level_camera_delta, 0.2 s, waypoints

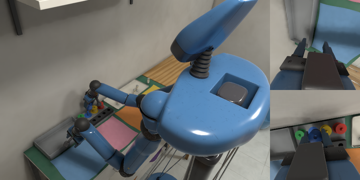R -261 1012 1143, -29 93 24, 61 -1 79, 44. L -285 979 791, -35 89 28, 70 45 -55, 60. Base. Camera 1113, 4 60 80, 100 -7 0

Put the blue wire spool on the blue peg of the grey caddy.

R491507489500499500493 L500500500 B500500500
